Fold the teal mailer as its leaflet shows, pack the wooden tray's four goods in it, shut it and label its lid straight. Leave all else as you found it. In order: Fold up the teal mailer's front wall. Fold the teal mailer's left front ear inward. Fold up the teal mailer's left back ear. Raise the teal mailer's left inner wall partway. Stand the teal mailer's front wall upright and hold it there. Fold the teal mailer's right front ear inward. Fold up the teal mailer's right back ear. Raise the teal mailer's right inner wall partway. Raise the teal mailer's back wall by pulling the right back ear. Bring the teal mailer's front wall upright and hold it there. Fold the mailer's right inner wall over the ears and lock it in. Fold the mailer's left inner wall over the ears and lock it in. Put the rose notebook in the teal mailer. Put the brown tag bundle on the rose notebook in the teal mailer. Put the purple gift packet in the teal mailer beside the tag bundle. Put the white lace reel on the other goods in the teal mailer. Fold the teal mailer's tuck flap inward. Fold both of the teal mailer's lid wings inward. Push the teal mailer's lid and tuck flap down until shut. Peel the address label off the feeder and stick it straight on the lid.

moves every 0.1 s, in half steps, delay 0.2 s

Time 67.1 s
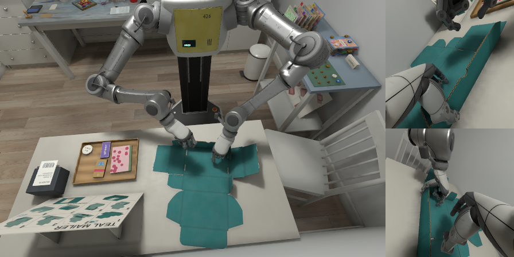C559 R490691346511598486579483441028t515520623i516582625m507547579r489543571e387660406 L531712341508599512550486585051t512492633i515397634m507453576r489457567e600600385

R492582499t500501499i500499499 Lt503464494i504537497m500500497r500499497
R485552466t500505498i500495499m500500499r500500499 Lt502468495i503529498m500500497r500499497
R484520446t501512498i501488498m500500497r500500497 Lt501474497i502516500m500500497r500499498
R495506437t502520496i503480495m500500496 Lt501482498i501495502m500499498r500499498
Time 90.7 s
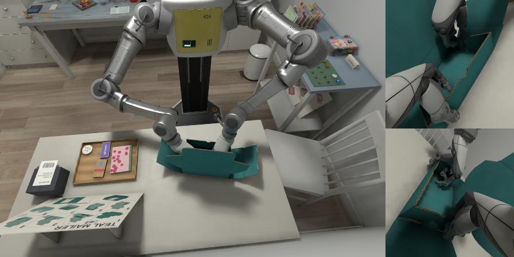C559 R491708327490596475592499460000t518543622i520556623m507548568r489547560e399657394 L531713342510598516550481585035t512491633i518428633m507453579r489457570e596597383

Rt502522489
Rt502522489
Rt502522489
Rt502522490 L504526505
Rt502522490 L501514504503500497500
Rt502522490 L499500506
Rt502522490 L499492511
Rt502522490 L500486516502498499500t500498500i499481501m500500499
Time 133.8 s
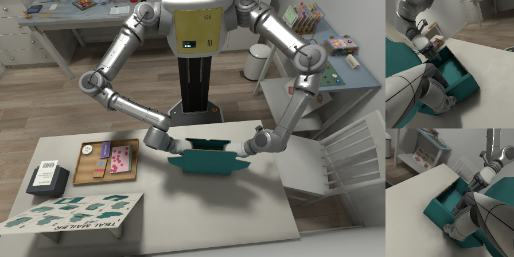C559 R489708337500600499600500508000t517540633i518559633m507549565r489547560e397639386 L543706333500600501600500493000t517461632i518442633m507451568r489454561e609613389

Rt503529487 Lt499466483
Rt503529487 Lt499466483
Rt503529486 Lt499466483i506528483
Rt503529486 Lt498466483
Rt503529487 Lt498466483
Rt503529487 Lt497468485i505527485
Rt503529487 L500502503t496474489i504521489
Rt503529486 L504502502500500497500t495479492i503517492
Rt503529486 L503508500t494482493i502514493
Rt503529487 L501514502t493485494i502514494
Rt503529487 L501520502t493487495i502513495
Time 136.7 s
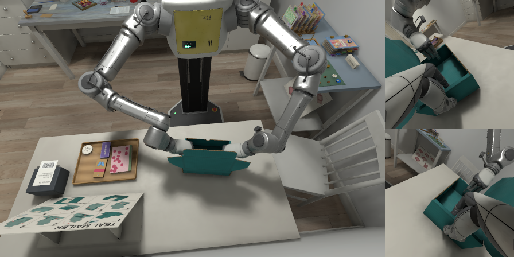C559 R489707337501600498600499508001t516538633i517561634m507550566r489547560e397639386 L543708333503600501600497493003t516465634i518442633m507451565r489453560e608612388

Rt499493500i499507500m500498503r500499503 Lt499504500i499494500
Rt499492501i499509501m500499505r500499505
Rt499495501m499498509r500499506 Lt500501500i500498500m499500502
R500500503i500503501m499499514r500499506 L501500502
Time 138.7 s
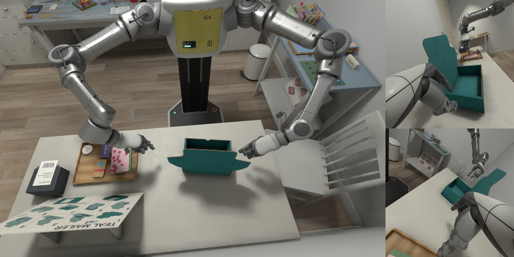C559 R435688335502600499600498507070t509492633i516610635m507547581r489544571e370622406 L557683332460590518580524555016t515472635i517426636m507453580r489456571e631609405

R399502498e490496513 L534488500514470520500
R404502497501502502500e495494504 L533488499512470518500
R435502499 L530488496514470517500
R476500502501500502500 L529488494515468519500
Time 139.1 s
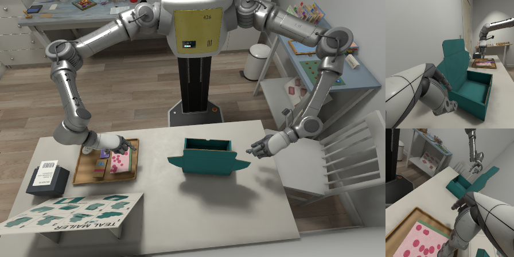C559 R413689335502600499600498507073t509490633i516612634m507547581r489544571e366621411 L564680332445582516562528574016t515472635i517426636m507453580r489456571e638611413

R498498501 L525486490514468520500
L523486484512470518500
L513488479512470518500
L504490476514468517500
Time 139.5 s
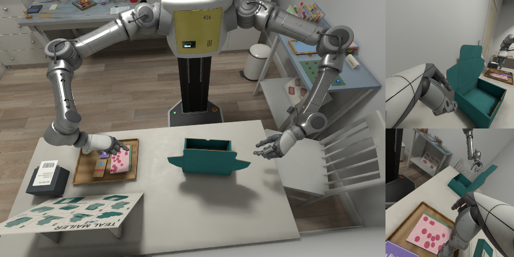C559 R407689334501600500600499507073t509490633i516612634m507547580r489544571e366620412 L569677329431572510539526588016t515472635i517426636m507453580r489456571e643614419

L497492477514468517500
L494492477512470518500
L489494478512470518500
L487496477512468518500
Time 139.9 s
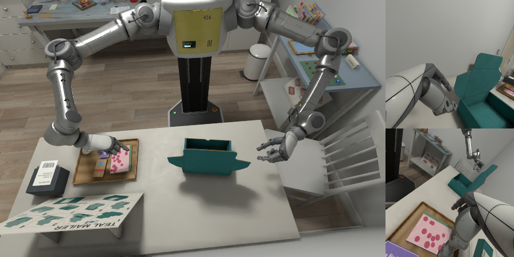C559 R407689334501600500600499507073t509490633i516612634m507547580r489544571e366620412 L569675323421562500515519597016t515472635i517426636m507453580r489456571e645618422

L485498476512468518500
L484496477515468519500
L485496476515468519500
L485496479512470518500
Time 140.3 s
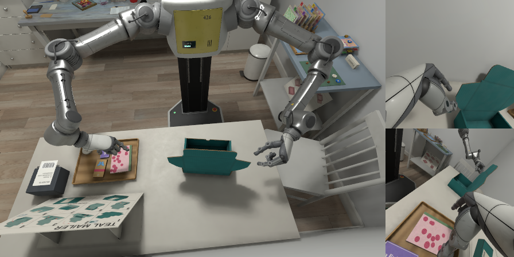C559 R408689334501600500600499507073t509490633i516612634m507547580r489544571e366620412 L567674317415551487490509599016t515472635i517426636m507453580r489456571e645628425

L491498486507480512500
L496496495
hold
hold
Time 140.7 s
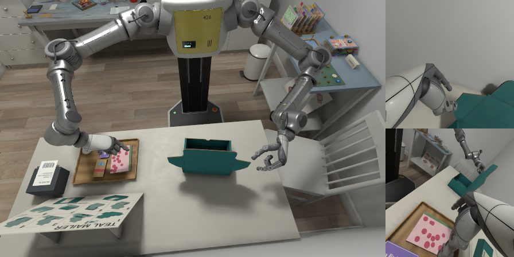C559 R408690334501600500600499507073t509490633i516612634m507547580r489544571e366620412 L564673313413544476473499596016t515472635i517426636m507453580r489456571e642642427

L500500503500498500500
hold
R500498503
hold
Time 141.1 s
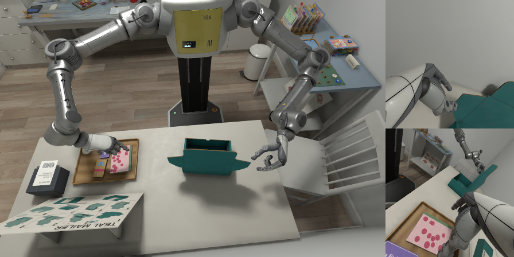C559 R408690334501600500600499507073t509490633i516612634m507547580r489544571e366620412 L564673312413544475472499596016t515472635i517426636m507453580r489456571e642643427

hold
R501498504
hold
hold
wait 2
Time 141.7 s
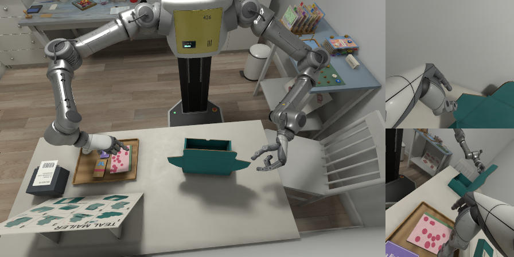C559 R407690335501600500600499507073t509490633i516612634m507547580r489544571e365620412 L564673312413544475472499596016t515472635i517426636m507453580r489456571e642644427

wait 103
R501534502
R503570503
R503586503
R503580503
R503562503
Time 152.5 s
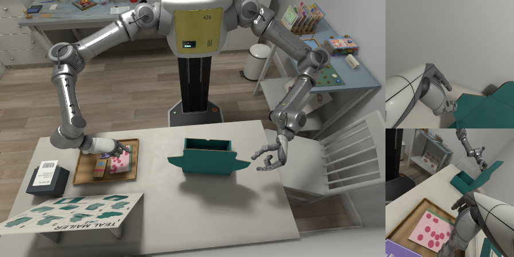C559 R408699335501600500600499507073t509490633i516612634m507547580r489544571e367624412 L564673312413544475472499596016t515472635i517426636m507453580r489456571e642644427

R501540502e514520486
R501524502
R500518503
R501510502
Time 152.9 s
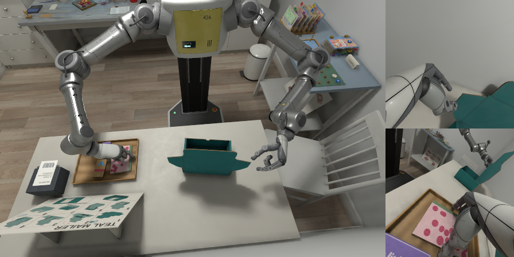C559 R408712335501600500600499507073t509490633i516612634m507547580r489544571e369632410 L564673312413544475472499596016t515472635i517426636m507453580r489456571e642644427

R501502502
hold
Rt501505501i500495501
Rt501508501i500491501
Rt502512501i500489501
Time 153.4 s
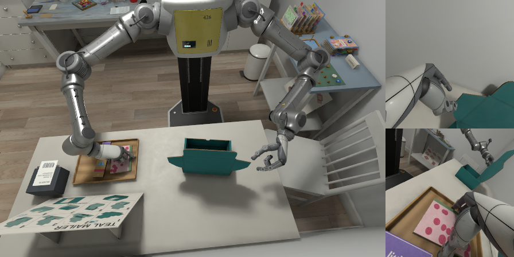C559 R408714335501600500600499507073t509490633i516612634m507547580r489544571e370633410 L564673312413544475472499596016t515472635i517426636m507453580r489456571e642644427

Rt502513501i500493501
Rt500510502i500491502m500500499r500500499
Rt500517502i501481503m500500496r500500497
Rt500525502i501472502
Rt500526502i501473502m500500497r500500497
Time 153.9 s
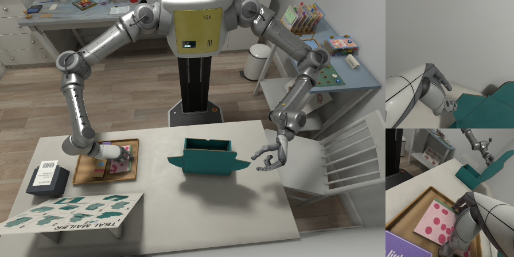C559 R408714335500600500600500507066t510495633i516607635m507547580r489544571e370632410 L564673312413544475472499596016t515472635i517426636m507453580r489456571e642644427

Rt500527502i501473502m500500497r500500497
Rt500527502m500500497r500500497
Rt500527502m500500497r500500497
R500500503t500527501m500500497r500501497
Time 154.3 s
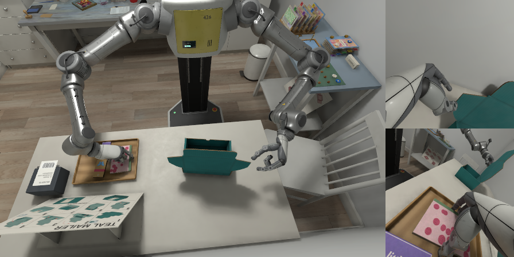C559 R408713335501600500600499507065t510495633i516605635m507547576r489544567e370633410 L564673312413544475472499596016t515472635i517426636m507453580r489456571e642644427

R500490503t500527501m500500497r500501497
R503474503t500527501m500500497r500501497
R508436504t500527501m500500497r500501498
R516408507499502498500t500527501m500501497r500501498
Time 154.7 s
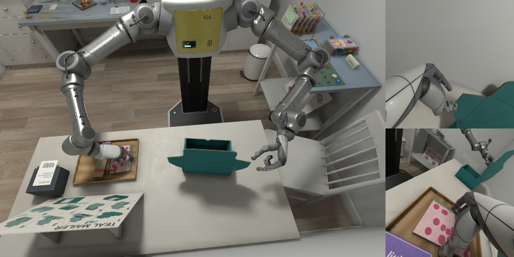C559 R408713335501600500600499507065t510495633i516605635m507547572r489545563e369632410 L564673312413544475472499596016t515472635i517426636m507453580r489456571e642644427

R533418512499516498500t500527501r500501499
R551446515500530500500t500527501r500501499
R560466516502536499500t500526501e486470517
R564474517502538499500t500526501e487468516
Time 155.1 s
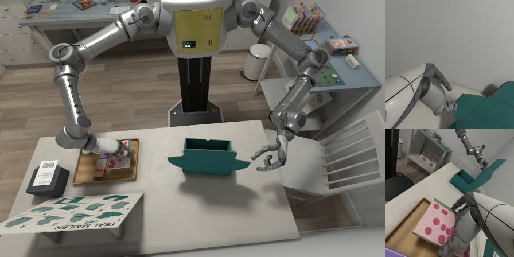C559 R412698336501600499600499502065t510495633i516605635m507548568r489546560e365624413 L564673312413544475472499596016t515472635i517426636m507453580r489456571e642644428

R567480518500538500500t500527502
R568482519499538498500t500527502
R568484519499538498500t500527501
R567484518499538498500t500527501
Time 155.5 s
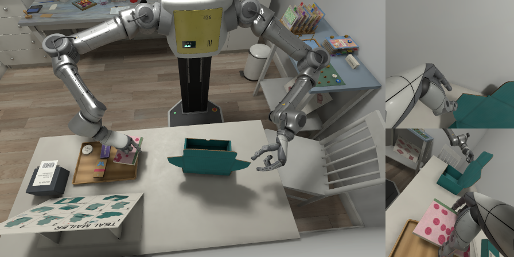C559 R425693339500600500597500475065t510495633i516605635m507548568r489547560e362617417 L564673312413544475472499596016t515472635i517426636m507453580r489456571e642644427

R570486515499538498500t500527501
R570486515499538498500t500527501
R571488514499538498500t500527501
R570490510499538498500t500527501
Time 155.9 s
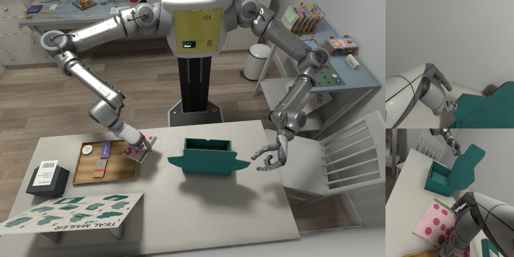C559 R439690342500600499586499448065t510495633i516605635m507548568r489547560e362616418 L564673312413544475472499596016t515472635i517426636m507453580r489456571e642644427

R570492507499538498500t500527501
R571492504499538498500t500526501
R570494500499540498500t500526501
R568496498499540498500t500527501
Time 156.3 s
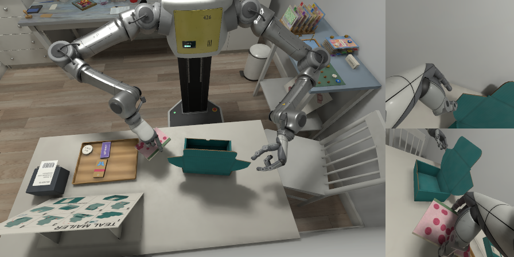C559 R454688344501600499568499427065t510495633i516605635m507548568r489547560e365626414 L564673312413544475472499596016t515472635i517426636m507453580r489456571e642644427

R570496497500538500500t500527502
R571498495500538500500t500527502
R570500494498538501500t500527501
R569502492498538501500t500527501
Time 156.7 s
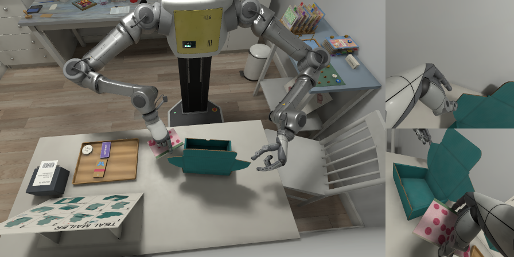C559 R469687343501600499544498410065t510495633i516605635m507548568r489547560e376640404 L564673312413544475472499596016t515472635i517426636m507453580r489456571e642644427

R569500492500538500500t500527501e595536445
R569502492500538500500t500527501e599530450
R568502491498536501500t500527501e602528454
R570500491498536501500t500527501e606524459
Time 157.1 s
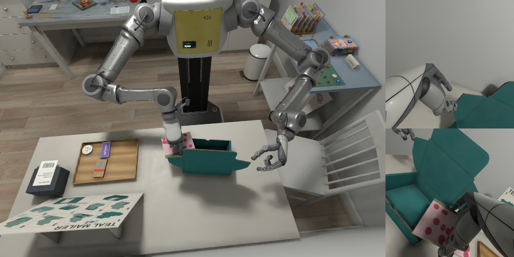C559 R484687341501600498516498401065t510495633i516605635m507548568r489547560e395650393 L564673312413544475472499596016t515472635i517426636m507453580r489456571e642644427

R578502490500528500500t500527501e608518465
R586504488500520500500t500527501e609510469
R592512489t500527501e602506476
R588516490t500527501
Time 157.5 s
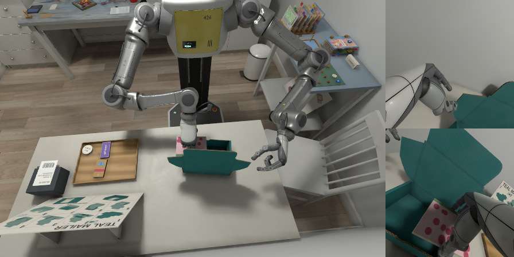C559 R500688338500600498491498400065t510495633i516605635m507548568r489547560e417656384 L564673312413544475472499596016t515472635i517426636m507453580r489456571e642644428

R553510492t500527501
R517502499t500527501 L497496503
Rt500527501
R494498502t500527501
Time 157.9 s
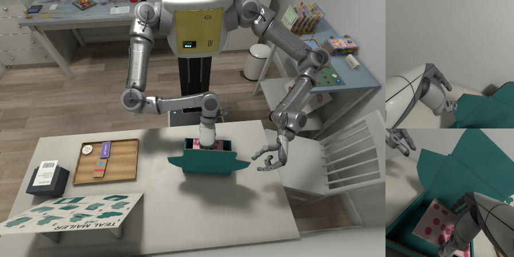C559 R518691335500600498486498401065t510495633i516605635m507548568r489547560e435657380 L565673312413543475472499596016t515472635i517426636m507453580r489456571e642644428

Rt500527501
Rt500527501
R496498501t500527501
Rt500527501
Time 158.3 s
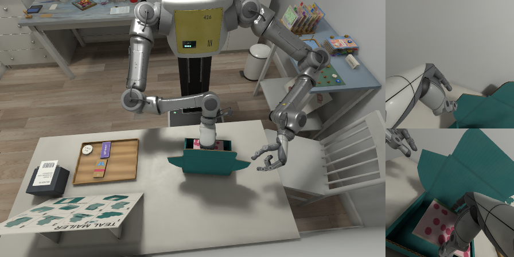C559 R518691335500600498487498401065t510495633i516605635m507548568r489547560e435657380 L564673312413544475472499596016t515472635i517426636m507453580r489456571e642644428

Rt500527501
R497498503t500527501
Rt500527501
Rt500527501
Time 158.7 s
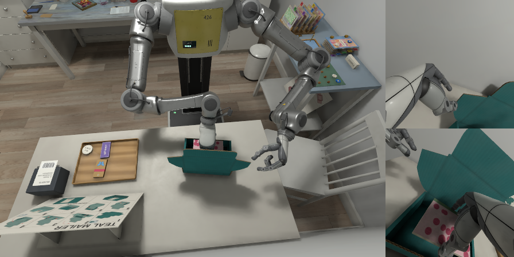C559 R517691335500600498487498401065t510495633i516605635m507548568r489547560e434657380 L564673312413544475472499596016t515472635i517426636m507453580r489456571e642644428

R497502500t500527501
R498508494t500527501
R498528494t500527501
R497556497t500527501
R497576500499502498500t500527501e500530518
